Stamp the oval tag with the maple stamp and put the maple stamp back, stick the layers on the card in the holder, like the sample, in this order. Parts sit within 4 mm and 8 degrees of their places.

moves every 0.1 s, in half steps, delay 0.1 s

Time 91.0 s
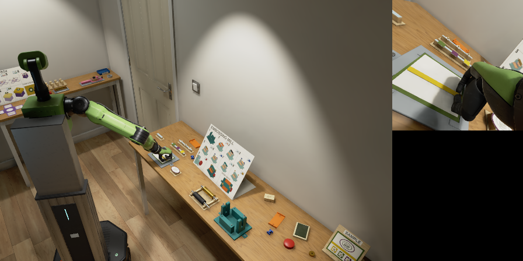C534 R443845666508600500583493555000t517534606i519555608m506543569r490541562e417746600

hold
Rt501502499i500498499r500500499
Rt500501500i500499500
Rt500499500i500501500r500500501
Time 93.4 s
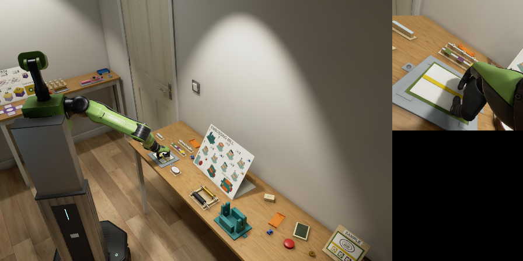C534 R436843671497600509581497559008t517530606i518564607m506543574r490540566e419742601

R485508510507496509500
R494512503
R498514500
R500512502
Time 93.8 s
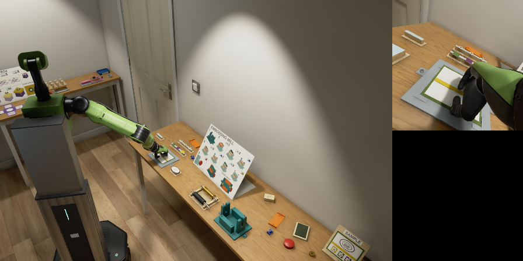C534 R432845674489598514579500562008t517530606i518564607m506543574r490540566e418745600

R500510500
hold
R500504498500500502500i499500502
Ri499500502
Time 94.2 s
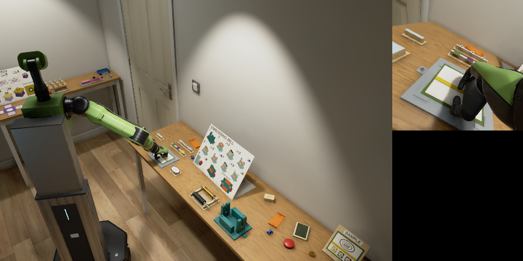C534 R432846674490598514579499562008t517530606i518563606m506543574r490540566e416747600

hold
R500502498t500495500i499506502
R498486500498498500500t499488501i497517502
R493468505498496498500t498488501i497520501
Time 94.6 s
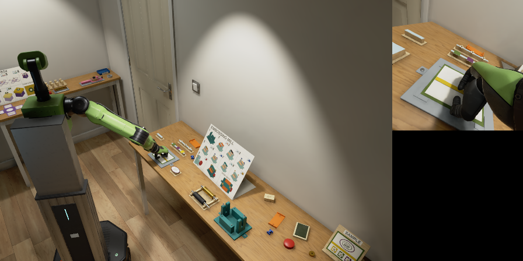C534 R432846675489598515579500562009t517529606i518563607m506543574r490540566e417747600

R475460520495490493500t498492501i498511500
R455462534496482488500t499497499i500501499
R447472537496476485500t500499499i501497499
R451482536493474483500
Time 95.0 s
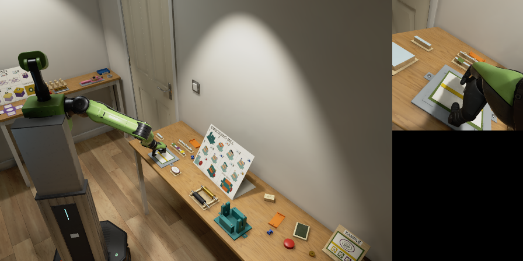C534 R427839679493599511574498567029t515517607i516580608m506543574r490540566e420741603

R453490536493474483500
R449490538495474483500
R448488541496474485500
R446488543496474485500
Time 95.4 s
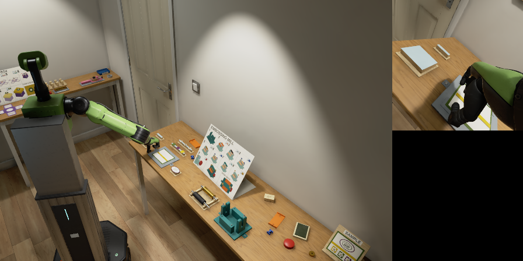C534 R417836686504600507559492580028t516517607i516578607m506543574r490540566e417748603

R446490543496476485500
R446490543494476485500
R446488543494474485500
R448488541494474485500
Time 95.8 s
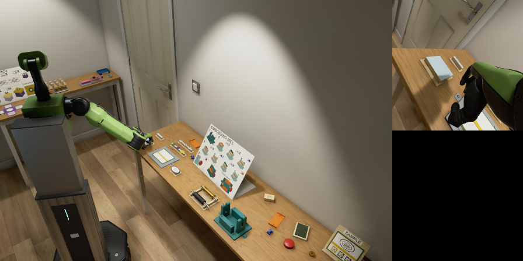C534 R406834695514599505542490590028t516517607i516578607m506543574r490540566e409760604

R448488541494474485500
R448490541494474485500
R448490541494474487500
R449490538494474487500
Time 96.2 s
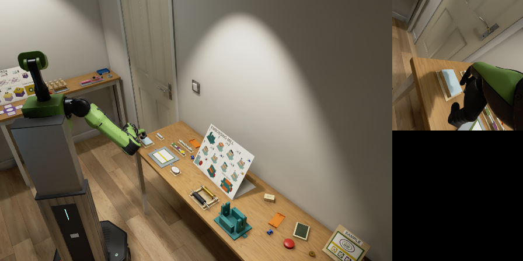C534 R396831704525597503523491597028t516517607i516578607m506543574r490540566e399771609

R451490536494474487500
R455492534494476489500
R466494526496482490500
R476496516497486494500
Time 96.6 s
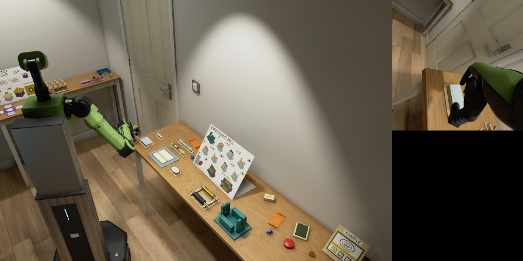C534 R386829712533594504504494600028t516517607i516578607m506543574r490540566e389779614

R487498508
hold
R500500500500500500500
hold
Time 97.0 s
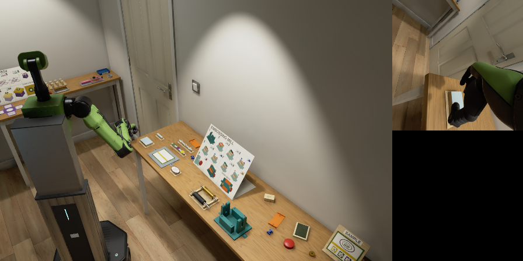C534 R383828714535593505498495600028t516517607i516578607m506543574r490540566e386781616

hold
B502500495
B504500486
B508500475
B511500465
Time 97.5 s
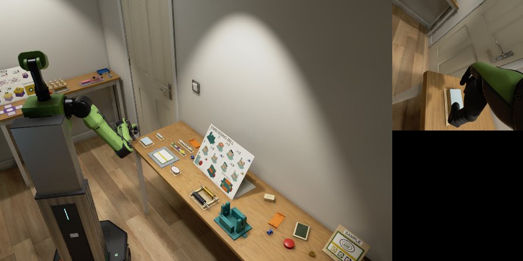C534 R386828713535593504500495600028t516517607i516578607m506543574r490540566e387781616

R502502500 B514499456
B516499447
R502500498 B519499440
B521499434
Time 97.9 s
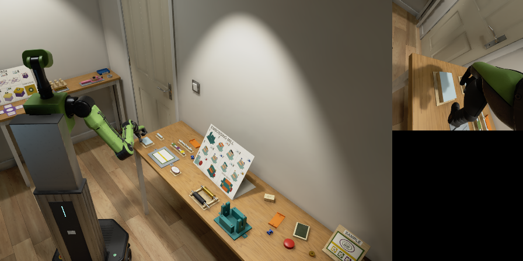C534 R401828707536593499514495599028t516517607i516578607m506543574r490540566e389780610

B523498428
B524498423
B525498421
B526498420
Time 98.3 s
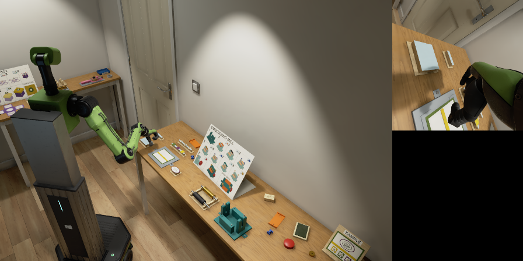C534 R424828692535593492535495593028t516517607i516578607m506543574r490540566e390780601

B527498418
B526498419
B525498421
B524498425
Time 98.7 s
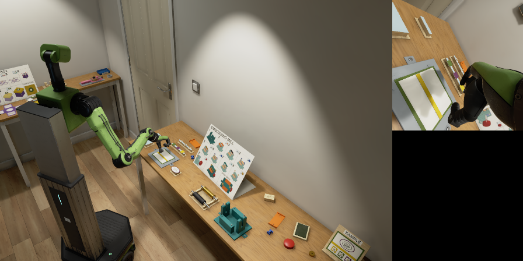C534 R444828672532593484557495582028t516517607i516578607m506543574r490540566e390780591

B523498429
B521498435
B518499442
B516499450
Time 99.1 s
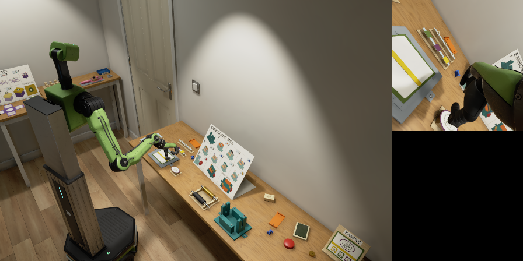C534 R457828650528593477572495569028t516517607i516578607m506543574r490540566e388780583

B513499457
B510499466
B507499477
R500498502 B504499487
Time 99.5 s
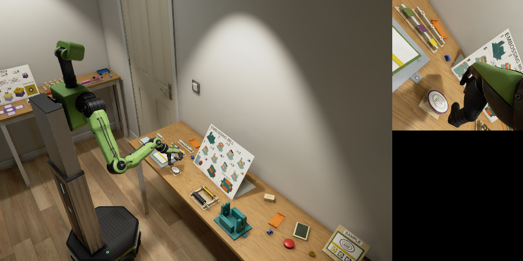C534 R463828637525593474580495560028t516517607i516578607m506543574r490540566e385780578

hold
R498500502
hold
hold
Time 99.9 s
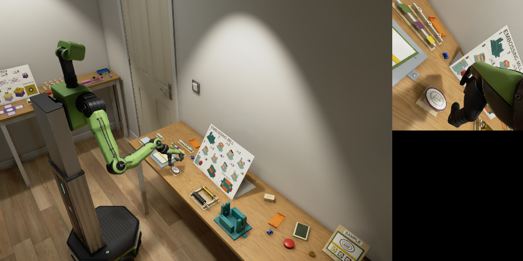C534 R463828636524593474581495559028t516517607i516578607m506543574r490540566e385781577

hold
R494514501500500502500 B500500500
R488530502503500504500
R486544504505498505500
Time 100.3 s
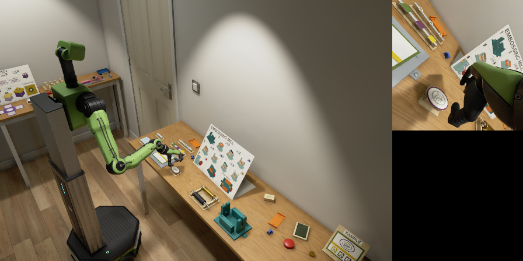C534 R462830636523594474581496559028t516517607i516578607m506543574r490540566e385781577

R488548504
R492544501503500504500
R496534501503500504500
R498524500
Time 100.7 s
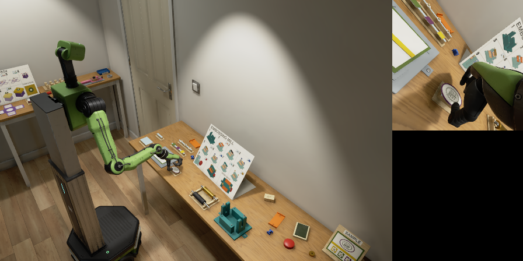C534 R460840637521595477580497559028t516517607i516578607m506543574r490540566e381783580

R500518500
R500510500
hold
R500500502
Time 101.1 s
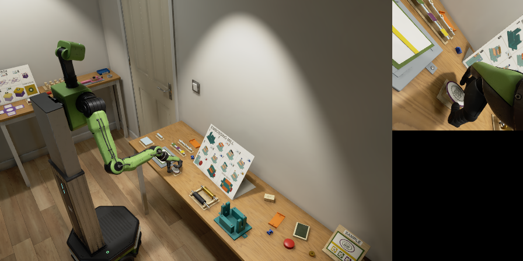C534 R460843637520595478580497560028t516517607i516578607m506543574r490540566e381784581

hold
Rt501504500i500496501
Rt501505500
Rt500503500i500495500
Rt500499500i500495500
Ri500497500
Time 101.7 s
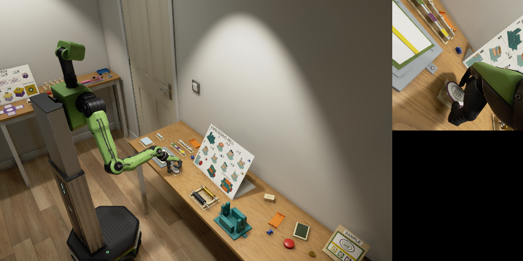C534 R460843637520595478580497560024t516519607i516574608m506543574r490540566e381784581

Rt500502499i500498499m500500499r500500499
Rm500500497r500500497
Rt500504499i500498499
Rm500500497r500500497
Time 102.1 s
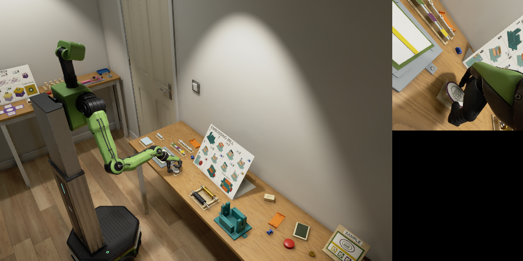C534 R460843637520595478580497560024t516519607i517573608m506543573r490540565e381784581

Rm500500497r500501498
Rr500501498
R500498500
R500490500
R501480504
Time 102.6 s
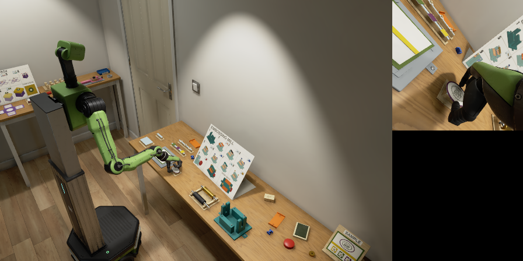C534 R460843637520595478580497560023t516520607i516573608m506543569r490541561e381784581

R494474515
R485474531504500501500
R474484555509502507500
R469496576512502510500
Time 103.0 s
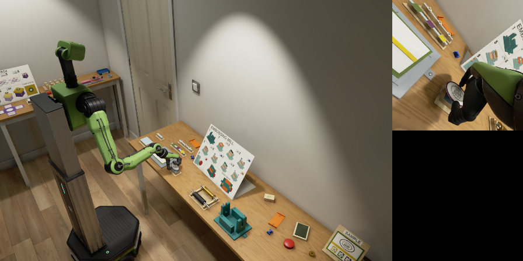C534 R459838640520596479580497559023t516520607i516573608m506543569r490541561e380784582

R465504587512500512500
R463506587512500512500
R463506585514498512500
R463506583514498512500
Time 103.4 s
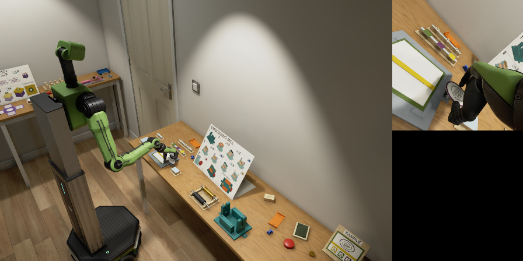C534 R452838657512598487581498559023t516520606i516573608m506543569r490541561e376789595

R463506585514498512500
R463506583512498512500
R472512565509496509500
R482516541507498505500
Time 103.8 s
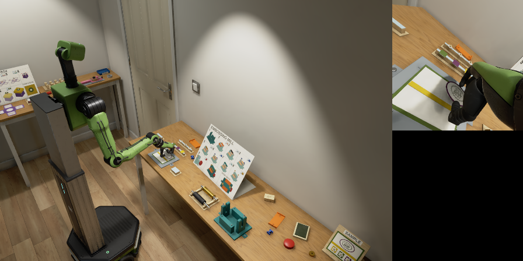C534 R444840675503600497580500560023t516520606i516573608m506543569r490541561e372792609

R491518520
R495514507
R498508502500500500500
hold
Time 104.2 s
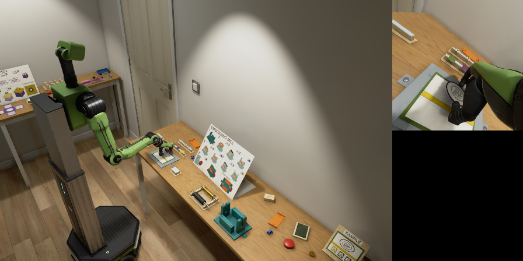C534 R441843680501600500580500561023t516520606i516573608m506543569r490541561e371792613

hold
R500498500500500500500
hold
R500498498500502502500
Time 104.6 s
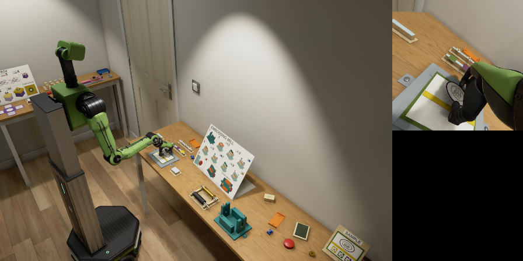C534 R441843680501600500580500561023t516520606i516573608m506543569r490541561e370792613

R500498498502504502500
hold
R500500498
hold
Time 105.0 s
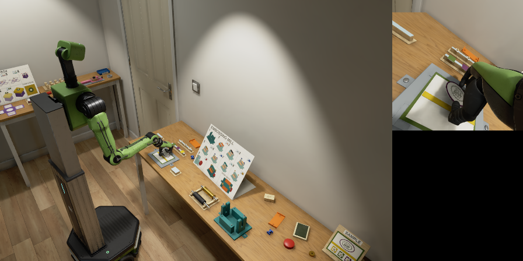C534 R441843680500600501581500559023t516520606i516573608m506543569r490541561e370792613

hold
Rt500501500i500497499
Ri500499500
Rt500499500i500501500
Rt498498500i500503500
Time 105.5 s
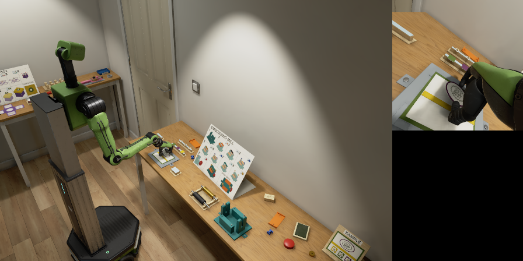C534 R441843680500600500581500559023t516520607i516573608m506543569r490541561e370792613

Rt499497500
Rt500498500m500500502r500499502
Rm500500504r500499504
Rt501500500m500500504
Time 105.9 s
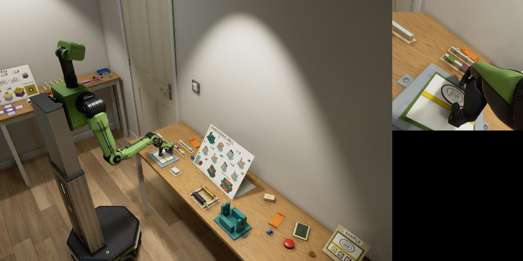C534 R441843680500600500581500559027t515517607i516576608m506543570r490541562e370792613

Rr500500503
Rm500500502
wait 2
R500496500
R500492500
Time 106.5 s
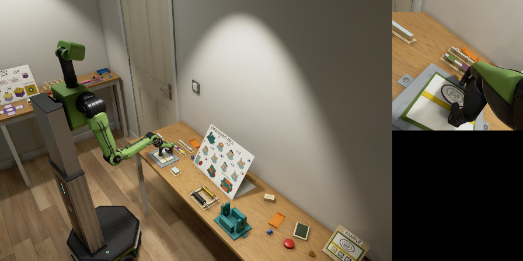C534 R441843680500600500581500559027t516517607i516576608m506543574r490540566e370792613

R495490497
R489492494
R480496487
R471500482500498500500
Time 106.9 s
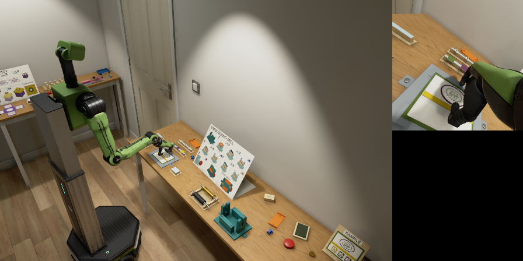C534 R440841679500600501581500559027t516517607i516576608m506543574r490540566e370792612

R478510487
R489518496
R496522501
R498518500
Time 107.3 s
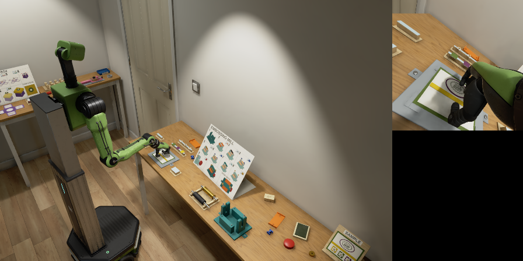C534 R436843677500600501580500560027t516517607i516576608m506543574r490540566e366792609

R500516500
R500512500500500500500
hold
hold
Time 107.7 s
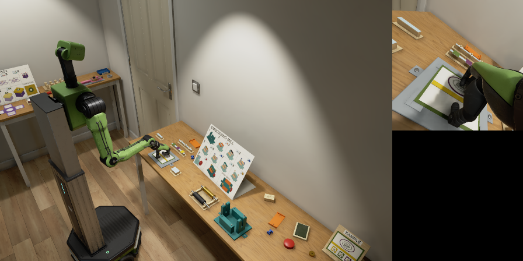C534 R436846677500600501580499560027t516517607i517575607m506543574r490540566e366792609

R500494498t501505500i500497501
R504482499498500500500t500503499i500499500m500500499
R527472506498500498500t500503499i500498499m500500497r500500497
R553468514497500494500i500499500
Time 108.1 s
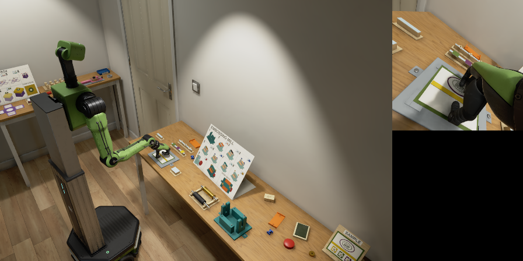C534 R436844677500600501580500560023t516520607i516574607m506543574r490540566e366792609

R574474519495500493500t500501500i500498501m500500501r500500501
R586480521495500493500i500499500m500500502r500500502
R593484522495500493500i500499500r500500502
R591486522495500493500
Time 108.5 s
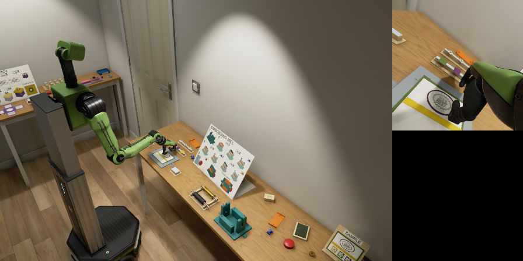C534 R450839680505600498580498560021t516521606i517572607m506543573r490540565e377791614

R580492518495500495500
R565504512497502496500
R541516506
R518522501500500498500
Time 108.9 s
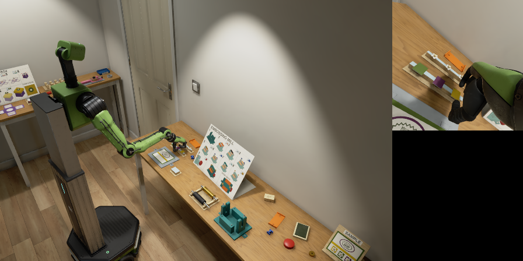C534 R467838684508599494580497559021t516522606i517572607m506543574r490540566e390786623

R504522499
R500520500
hold
R500504500500500500500
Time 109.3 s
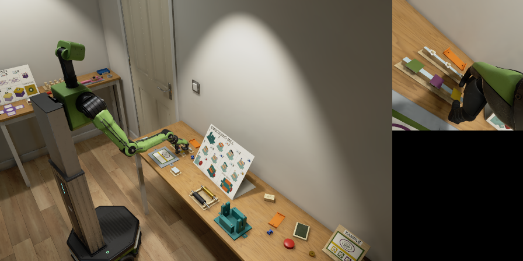C534 R470842685509599494580497560021t516522606i517572607m506543574r490540566e392785624

hold
hold
Rt501504500i501496500
Rt501505500
Ri501495500
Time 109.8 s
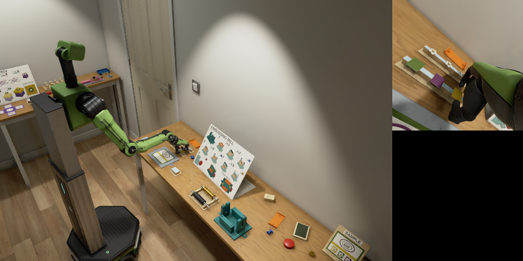C534 R470843685509599494580496560020t516522606i517571607m506543574r490540566e392785624

Ri500496500
Rt500502500i500496500
Rt500502500i500496500
Rt500503500i500496500
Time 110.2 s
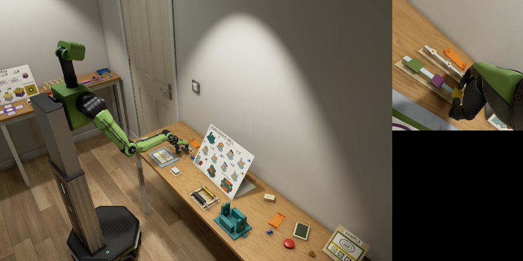C534 R470843685509599494580496560012t517527606i518565607m506543574r490540566e392785624

Rt500499500i500496500
Rt500501499i500498499
Rm500500498r500500498
Rm500500497r500500497
Rm500500497
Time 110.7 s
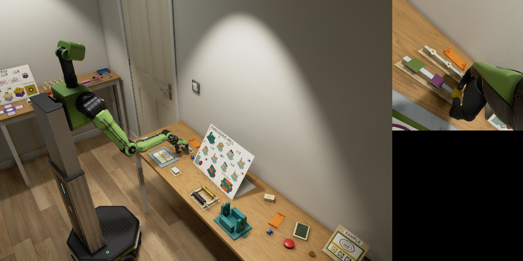C534 R470843685509599494580497560011t517527606i518563608m506543573r490540565e392785624

Rm500500497r500500497
Rr500501498
Rm500501498
hold
R500492500
R498480500
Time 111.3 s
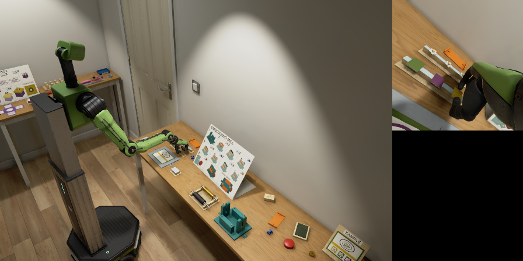C534 R470843685509599494580496560011t517528606i518564608m506544568r490541561e392785624

R488474500t500502500i500498500
R473474498502500500500r500500499
R461484496504498499500t500504501i500496501m500499506r500499505
R473496496t500504501i500496501
